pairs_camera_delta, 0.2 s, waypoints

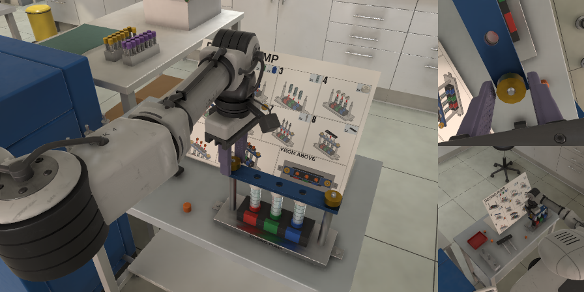R 27 32 679, 1 80 60, -60 49 -64, 37. Base. Camera 579, -1 -79 -61

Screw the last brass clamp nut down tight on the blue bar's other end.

rotation rx=-0.3 ry=-21.9 rz=-16.7
